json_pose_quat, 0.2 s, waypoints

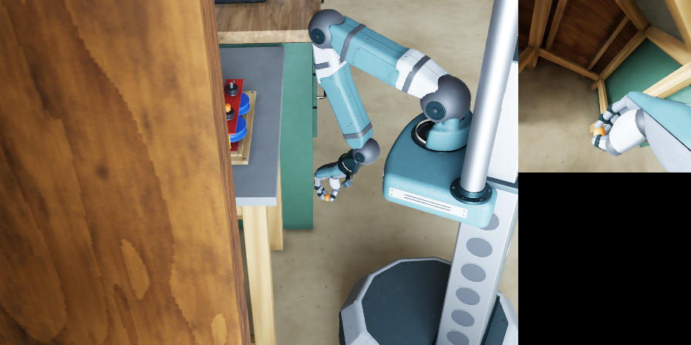R 371 -28 569, 0 0 -100, 99 -14 0, 10, tips 15 33 124, 24 57 125, 6 59 125. Base. Camera -207 1300 1847, 40 -66 -63, -87 -48 -6
{"arm": {"position": [0.371, -0.028, 0.569], "rotation": [0.002, -0.756, -0.655, 0.000], "gripper": 0.010, "thumb": [0.015, 0.033, 0.124], "index": [0.024, 0.057, 0.125], "middle": [0.006, 0.059, 0.125]}, "base": [0.000, 0.000, 0.000]}

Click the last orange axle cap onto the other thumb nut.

{"arm": {"position": [0.371, -0.028, 0.589], "rotation": [0.002, -0.753, -0.658, 0.001], "gripper": 0.000, "thumb": [0.015, 0.042, 0.122], "index": [0.023, 0.052, 0.124], "middle": [0.006, 0.054, 0.123]}, "base": [0.000, 0.000, -0.001]}
